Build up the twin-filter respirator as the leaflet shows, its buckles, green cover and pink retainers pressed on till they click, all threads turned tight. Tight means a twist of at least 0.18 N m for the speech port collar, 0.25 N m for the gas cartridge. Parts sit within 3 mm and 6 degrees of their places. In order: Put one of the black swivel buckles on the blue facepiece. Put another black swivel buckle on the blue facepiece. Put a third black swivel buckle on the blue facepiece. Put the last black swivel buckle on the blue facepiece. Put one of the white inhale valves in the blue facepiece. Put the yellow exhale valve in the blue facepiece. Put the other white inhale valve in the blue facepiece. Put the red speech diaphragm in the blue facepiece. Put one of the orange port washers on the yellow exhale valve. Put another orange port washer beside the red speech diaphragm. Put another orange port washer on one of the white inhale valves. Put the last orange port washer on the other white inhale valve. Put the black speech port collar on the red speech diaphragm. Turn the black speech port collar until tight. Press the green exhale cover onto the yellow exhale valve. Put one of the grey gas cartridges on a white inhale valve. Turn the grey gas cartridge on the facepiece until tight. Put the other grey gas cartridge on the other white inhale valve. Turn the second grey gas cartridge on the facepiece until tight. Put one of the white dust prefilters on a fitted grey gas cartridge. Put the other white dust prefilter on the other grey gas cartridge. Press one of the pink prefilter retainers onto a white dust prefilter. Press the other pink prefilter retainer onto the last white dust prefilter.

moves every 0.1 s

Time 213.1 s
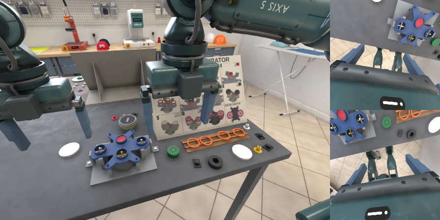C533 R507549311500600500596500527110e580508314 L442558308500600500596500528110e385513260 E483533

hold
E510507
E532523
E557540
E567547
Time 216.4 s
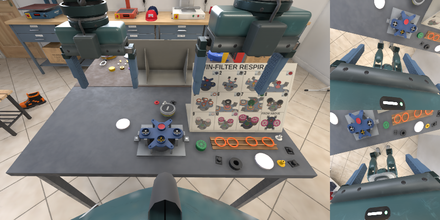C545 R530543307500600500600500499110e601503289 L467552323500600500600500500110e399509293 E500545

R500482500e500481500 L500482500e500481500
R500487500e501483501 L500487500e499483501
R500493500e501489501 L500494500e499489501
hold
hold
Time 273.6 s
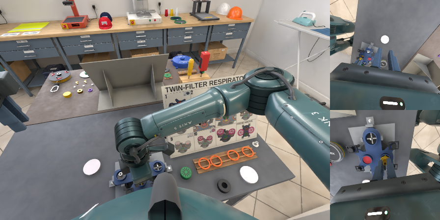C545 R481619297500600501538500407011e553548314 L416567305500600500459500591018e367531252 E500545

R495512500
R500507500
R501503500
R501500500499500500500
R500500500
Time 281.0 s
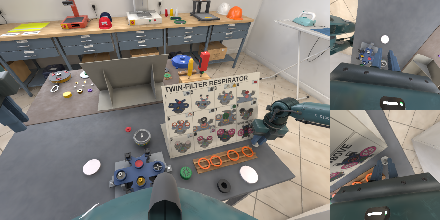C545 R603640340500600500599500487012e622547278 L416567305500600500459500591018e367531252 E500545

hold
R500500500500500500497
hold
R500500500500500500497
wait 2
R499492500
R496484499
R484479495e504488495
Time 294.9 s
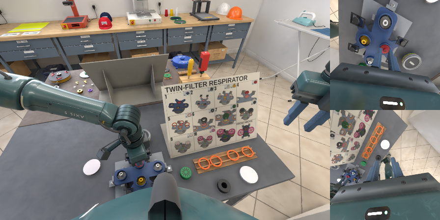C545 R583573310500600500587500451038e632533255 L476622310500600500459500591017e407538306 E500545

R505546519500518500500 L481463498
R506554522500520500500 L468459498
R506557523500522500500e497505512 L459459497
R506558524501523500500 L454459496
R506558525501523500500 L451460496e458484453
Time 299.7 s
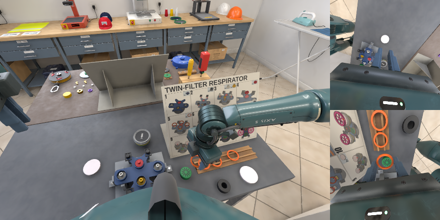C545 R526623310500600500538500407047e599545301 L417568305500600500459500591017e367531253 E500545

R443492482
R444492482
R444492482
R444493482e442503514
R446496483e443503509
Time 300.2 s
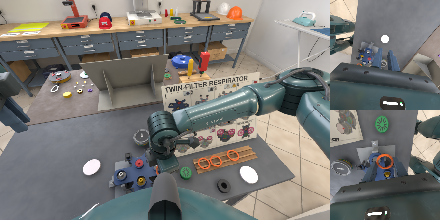C545 R496619301500600500538500407047e571548313 L417568305500600500459500591017e367531253 E500545

R449499484e448503505
R460505487e459506501
R472511492e470511498
R486515496e486510498
R496515499e495510498
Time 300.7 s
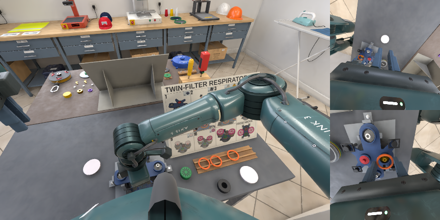C545 R480623296500600500538500407047e551551313 L417568305500600500459500591017e367531253 E500545

R500510500e500506499
R501504501
hold
hold
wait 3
R500501500
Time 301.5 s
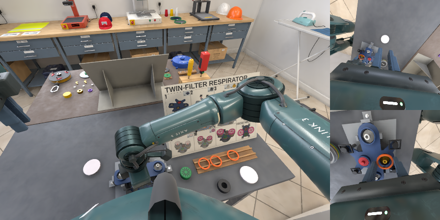C545 R480625296500600500538500407047e551553313 L417568305500600500459500591017e367531253 E500545

R501503500
R501506500
R500507500
R500508500
R500507500
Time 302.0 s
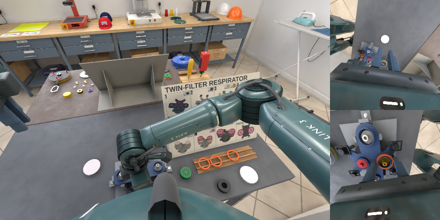C545 R480629296500600500538500407047e551555313 L417568305500600500459500591017e367531253 E500545

R500505500
hold
hold
R500500500500500500510
R500500500500500500505
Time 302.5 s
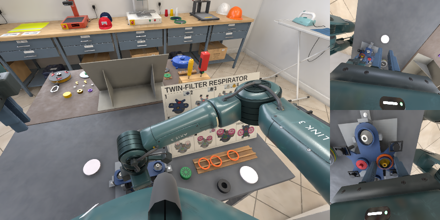C545 R480629296500600501538501407053e551555312 L417568305500600500459500591017e367531253 E500545

hold
hold
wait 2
R500488500
R503476501500500500506
R519472507
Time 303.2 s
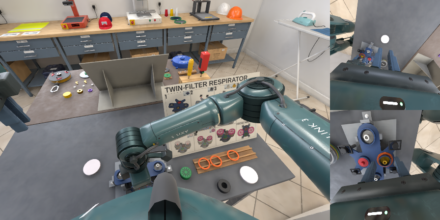C545 R481624297500600501538501407052e552552313 L417568305500600500459500591017e367531253 E500545

R538478512
R553487517
R559496519
R561501520
R562502521
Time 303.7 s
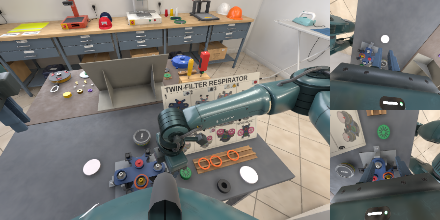C545 R507618305499600500538501407058e580546310 L417568305500600500459500591017e367531253 E500545

R561503520
R561503520
R561503520e548491469
R561503520500500499500
R561503520
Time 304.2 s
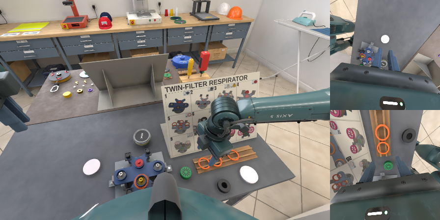C545 R539619315499600500538500408058e608542295 L417567305500600500459500591017e367531253 E500545

R561504521
R559506520
R555509518
R542513513
R528517509
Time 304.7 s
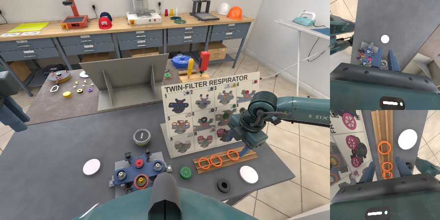C545 R568623324499600500538500407058e622543279 L417567305500600500459500591017e367531253 E500545

R513516505e500501500
R503513501
R499507500
hold
hold
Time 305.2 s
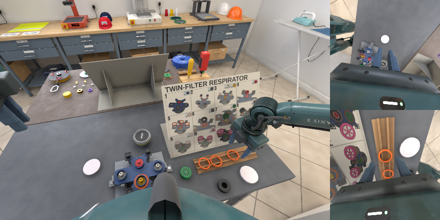C545 R572629325500600500538500407058e622543279 L417567305500600500459500591017e367531253 E500545

hold
hold
R500509500
R500519499
R500523499
R499519500
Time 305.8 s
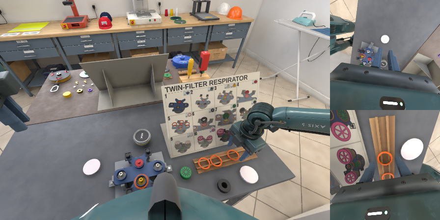C545 R572635325500600500538500407058e621546280 L417567305500600500459500591017e367530253 E500545

R499515501
R500511500
hold
R500502500
R500500500
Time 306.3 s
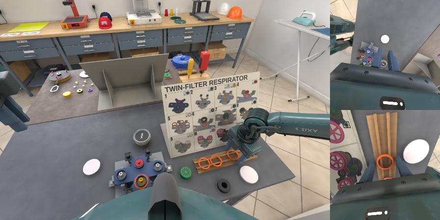C545 R572640325500600500538500407058e620548281 L417567305500600500459500591017e367530253 E500545

R500500500500500500487
hold
hold
R500500500500500500496
hold
hold
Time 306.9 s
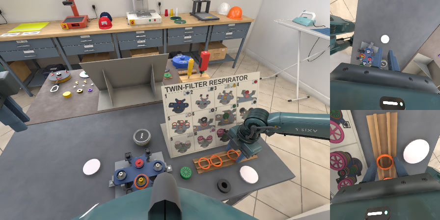C545 R572640325500600500538500407047e620548281 L417567305500600500459500591017e367530253 E500545

R500492500500499500500
R497484500500497500500
R485479498500491500500
R471478495500485500500
R457481493500481500500
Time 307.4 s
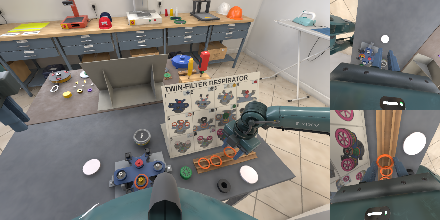C545 R563631324500600500552500415047e619546282 L417567305500600500459500591017e367530253 E500545

R448484492500480500500e477495528
R444488492500480500500e471496532
R444490492500480500500e467498532
R444491491500480500500e463500531
R444490491500480501500e460499529
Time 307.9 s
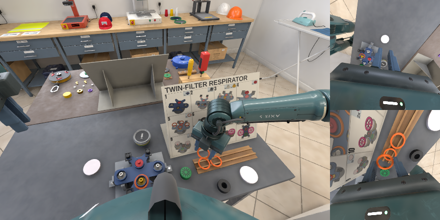C545 R534626320500600500580500440047e603545298 L417568305500600500459500591017e367531253 E500545

R444490491500479501500
R444491492500479500500
R444491491500479500500
R444491492500480500500
R444491492500480501500
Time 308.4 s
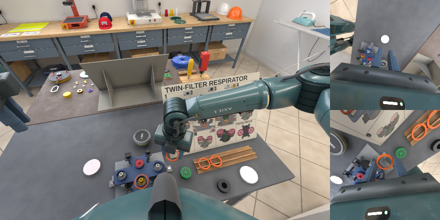C545 R504620316501600500596499474047e578545311 L417568305500600500459500591017e367531253 E500545

R444492492500480501500
R446494491500481501500
R450497492500481500500
R461505494500482500500
R473511496500485501500
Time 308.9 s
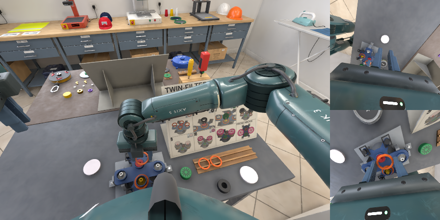C545 R479620312501600500600499508047e553546314 L417568305500600500459500591017e367531253 E500545

R487516498500491501500
R496517500
R500512500
hold
hold
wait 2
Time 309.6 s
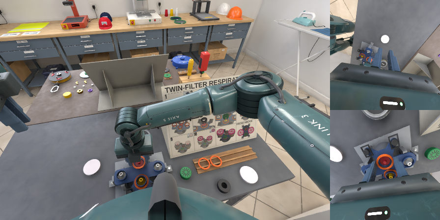C545 R477625312500600500599500513047e549550313 L417568305500600500459500591017e367531253 E500545

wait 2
R500501500
R500503500
R500506500
R500508500
R500508499
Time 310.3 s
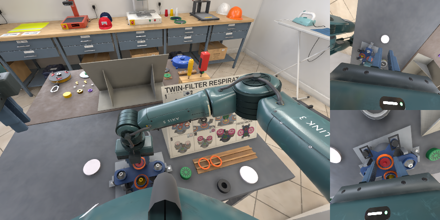C545 R477628312500600500599500513047e548551313 L417568305500600500459500591017e367531253 E500545

R500507499
R500504500
hold
hold
R499500500500500500510
R499500500500500500505
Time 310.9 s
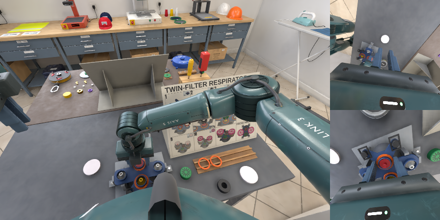C545 R477629312500600500599500513049e548552313 L417568305500600500459500591017e367531253 E500545

R500500500
hold
hold
hold
R500487500
R503475500500502500500
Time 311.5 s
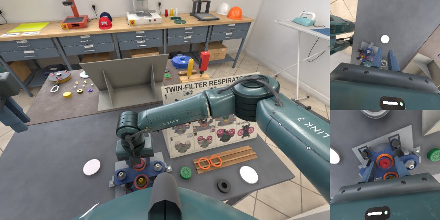C545 R477628312500600500599500513052e548551313 L417568305500600500459500591017e367531253 E500545

R516471502500513500500
R532476503500526500506
R549486505500534500500e548486500
R558497506500535500500e555491496
R561504506499536500500e558495491
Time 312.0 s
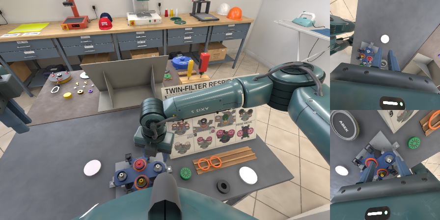C545 R495619314499600501595501469058e568545313 L417569306500600500459500591017e366531253 E500545

R561506505499538499500e559500486
R561504506500538499500e557498481
R562506505499537499500
R558507506500535500500
R555510505500534499500
